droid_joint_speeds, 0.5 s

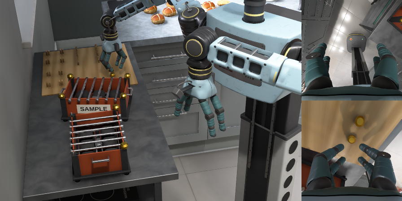R joints 70 125 -102 84 -74 63 -41, 115 -694 68, 0 1 -100, -100 10 0, 34, tips 19 -25 131, 19 25 131, -19 24 131, -19 -24 131. L joints 111 40 -88 111 -69 98 -17, 397 108 296, 0 0 -100, 0 -100 0, 112, tips 19 66 131, 19 -66 131, -19 -66 131, -19 66 131. Torso joints 792. Base. Camera 1124 804 960, -54 -67 -51, -76 65 -4

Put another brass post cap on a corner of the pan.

[0.00, -0.01, -0.02, -0.02, 0.01, -0.01, -0.01, 0.70, 0.000, 0.000, 0.000, 0.000, 0.000, 0.000, 0.000, 0.000, 0.000, 0.000, 0.000, 0.000, 0.00, 0.00, 0.00, 0.00, 0.00, 0.00, 0.00, 0.00, 0.000, 0.000, 0.000, 0.000, 0.000, 0.000, 0.000, 0.000, 0.000, 0.000, 0.000, 0.000, 0.000, 0.000, 0.000, 0.000]
